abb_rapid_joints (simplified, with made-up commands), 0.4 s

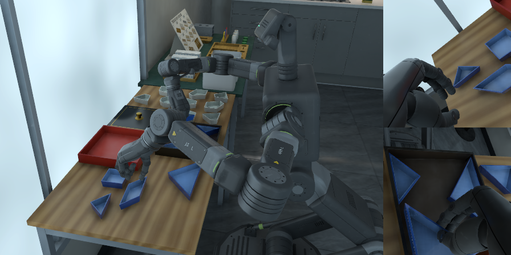R joints 91 40 -76 96 109 -94 -78, 457 -150 79, 14 -14 -98, -70 69 -19, 0, tips 15 39 124, 24 52 125, 5 52 125, -10 43 56, -22 42 51. L joints 143 84 -121 120 78 -68 39, 465 375 164, 0 -1 -100, -100 0 0, 22, tips 15 -28 124, 24 -65 125, 6 -65 125, -10 -40 66, -22 -39 59. Torso joints 175. Base. Camera 146 1172 797, 17 -86 -49, -98 -21 2
T_ROB_R: MoveAbsJ [90.9,40.1,-75.9,95.6,109.3,-93.9,-78.0], v10, fine, tool0;
T_ROB_R: g_MoveTo 0.0;
T_ROB_R: Set_thumb [15.1,39.0,123.8];
T_ROB_R: Set_index [24.2,51.6,125.1];
T_ROB_R: Set_middle [5.4,51.6,125.0];
T_ROB_R: Set_ring [-10.0,42.7,55.8];
T_ROB_R: Set_little [-21.9,42.1,50.7];
T_ROB_L: MoveAbsJ [143.1,83.9,-120.5,120.1,77.7,-68.4,38.7], v10, fine, tool0;
T_ROB_L: g_MoveTo 21.6;
T_ROB_L: Set_thumb [14.6,-28.3,124.0];
T_ROB_L: Set_index [23.8,-64.8,125.0];
T_ROB_L: Set_middle [6.4,-65.0,124.9];
T_ROB_L: Set_ring [-9.9,-40.5,65.8];
T_ROB_L: Set_little [-21.7,-39.3,59.4];
Set_torso [174.6];
Set_base [0.0,0.0,0.0];

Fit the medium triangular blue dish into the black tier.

T_ROB_R: MoveAbsJ [90.8,40.2,-75.9,95.6,109.3,-93.9,-78.1], v10, fine, tool0;
T_ROB_R: g_MoveTo 0.1;
T_ROB_R: Set_thumb [16.1,59.0,114.8];
T_ROB_R: Set_index [20.3,40.6,120.1];
T_ROB_R: Set_middle [5.3,42.0,119.3];
T_ROB_R: Set_ring [-10.5,42.2,56.4];
T_ROB_R: Set_little [-21.5,42.1,50.6];
T_ROB_L: MoveAbsJ [143.1,83.8,-120.5,120.2,77.7,-68.5,38.8], v10, fine, tool0;
T_ROB_L: g_MoveTo 21.5;
T_ROB_L: Set_thumb [14.6,-27.8,124.0];
T_ROB_L: Set_index [23.8,-64.9,125.0];
T_ROB_L: Set_middle [6.4,-64.6,124.8];
T_ROB_L: Set_little [-21.5,-39.4,59.4];
